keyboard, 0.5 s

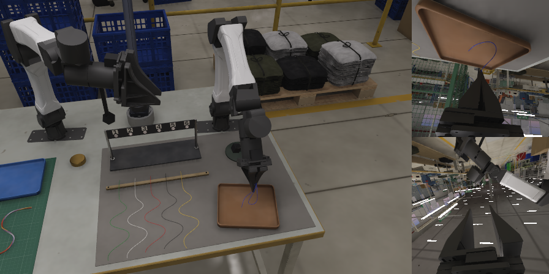R -119 436 642, 99 15 4, -5 4 100, 38. L 130 717 600, 12 75 -65, 99 -2 15, 0. Camera 1581, 0 66 75, 100 0 0

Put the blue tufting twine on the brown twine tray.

L> a16 f29 w15 i7 j1
